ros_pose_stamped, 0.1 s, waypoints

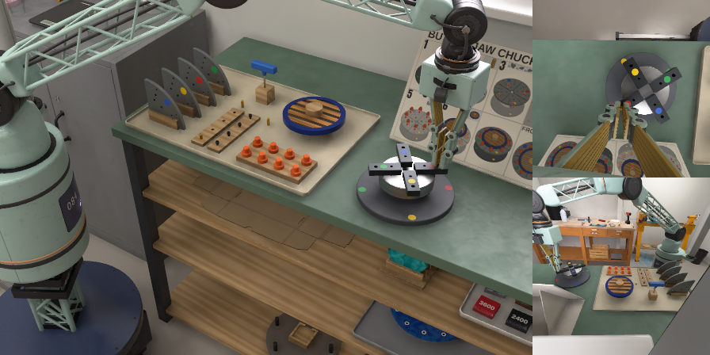R 1073 -76 112, 0 0 -100, -79 61 0, 6. Base. Camera 778 -1314 1025, -7 78 -62, 100 6 -4
pose: {position: {x: 1.0726, y: -0.0763, z: 0.1119}, orientation: {x: -0.441, y: 0.897, z: -0.001, w: 0.001}}
gripper: {position: 0.0060}
base: {forward: 0.0000, left: 0.0000, turn_left: 0.000}

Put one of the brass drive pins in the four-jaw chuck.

pose: {position: {x: 1.0727, y: -0.0763, z: 0.1119}, orientation: {x: -0.441, y: 0.897, z: -0.001, w: 0.000}}
gripper: {position: 0.0195}
base: {forward: 0.0001, left: -0.0001, turn_left: 0.000}
